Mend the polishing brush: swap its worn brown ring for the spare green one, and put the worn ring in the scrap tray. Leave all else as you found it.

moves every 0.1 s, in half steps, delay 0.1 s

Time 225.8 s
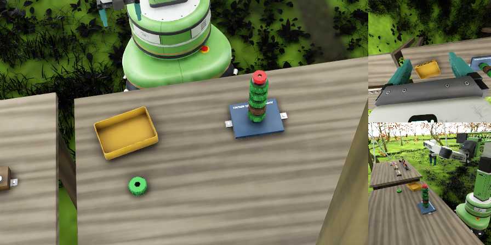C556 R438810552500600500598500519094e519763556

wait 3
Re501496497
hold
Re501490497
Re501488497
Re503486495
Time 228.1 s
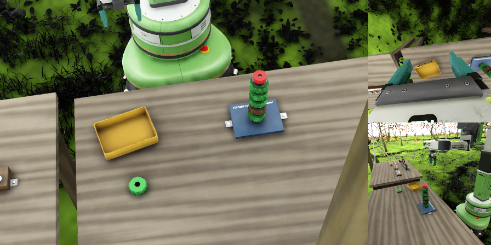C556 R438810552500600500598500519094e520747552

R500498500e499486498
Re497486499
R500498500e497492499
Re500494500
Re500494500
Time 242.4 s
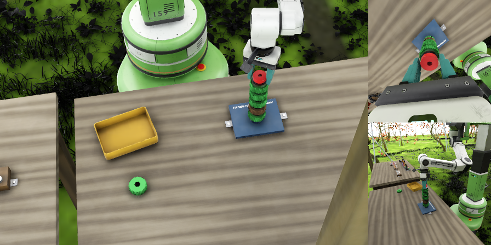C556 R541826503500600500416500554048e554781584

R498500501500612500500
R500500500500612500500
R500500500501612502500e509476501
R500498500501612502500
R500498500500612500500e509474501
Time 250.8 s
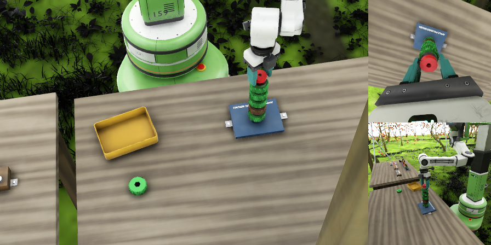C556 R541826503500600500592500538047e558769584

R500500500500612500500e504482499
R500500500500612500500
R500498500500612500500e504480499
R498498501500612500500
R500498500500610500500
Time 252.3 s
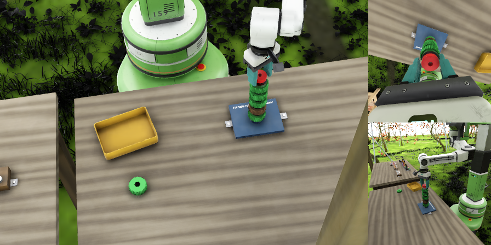C556 R541826503500600500409500459047e560760583

R499498503500566500500
hold
hold
R500500500500500500485
hold
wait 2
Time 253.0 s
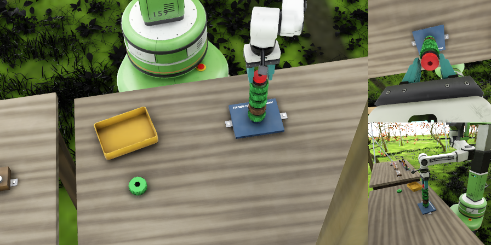C556 R541826503500600500401500488047e560760583

hold
hold
R502498499500492500500
R502498499500454500500e501500502
R502498499499412498492
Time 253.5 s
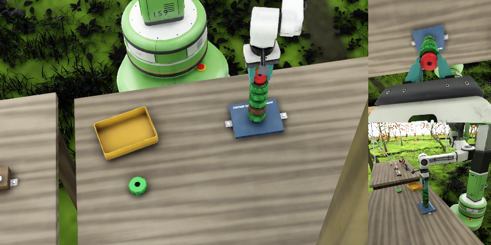C556 R540826503500600500403500474038e560760583

R502498499500390500500e499504498
R503498501500386500500
R504498501499386498500
R504498501499386498500
R505498503500386500500e499508503
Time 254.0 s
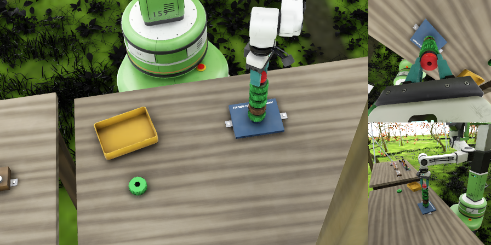C556 R540826503500600500471500404038e559763583

R505498503502386499500
R506498504502386499500
R506498504502386499500e498512501
R506498506502386499500
R504498507502386499500
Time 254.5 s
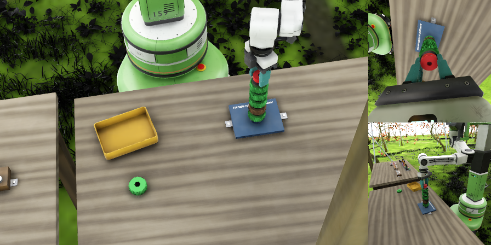C556 R540826502500600499567500426038e558767583

R505498509502386499500e497514503
R505498509502386499500e497514503
R503498510503384501500e497516503
R503498510503384501500e497516503
R501498510503386501500e495520504
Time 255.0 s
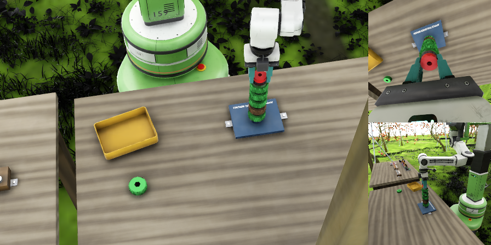C556 R541826502500600499598500521038e557771583

R501498510503388501500e495522504
R499498511503386501500e495522504
R499498509501386502500e493524504
R499498509501386502500e491528505
R498498507501388502500e490528503
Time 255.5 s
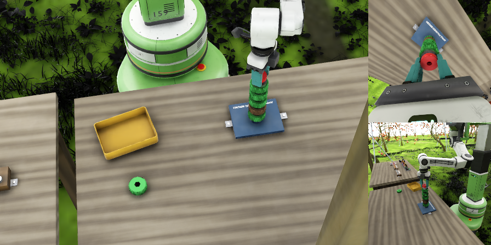C556 R541826502501600500531500595038e556777583

R498498507501388502500e494518502
R497498505501386502500e501500504
R497498505501386502500
R497498503500386500510e494516502
R497498503500386500509
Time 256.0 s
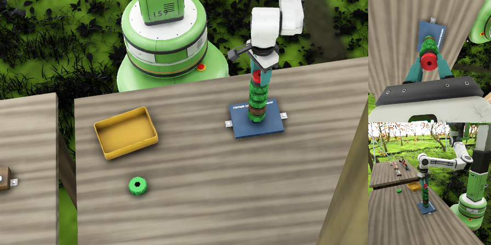C556 R541826503500600500434500575038e554780583

R499498503498394501500
R498500501498434501500e494516500
R500500500500476500500
hold
hold
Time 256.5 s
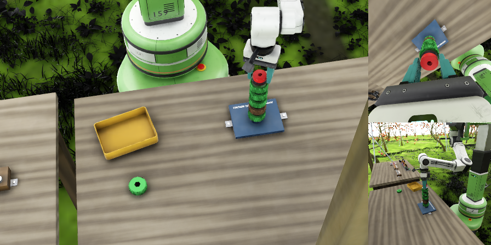C556 R541826503500600500406500534047e553784583

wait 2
R500500500500546500500
R500500500500592500500
R500498500500610500500e511472503
R498498501500612500500
R500498500500612500500e511470503
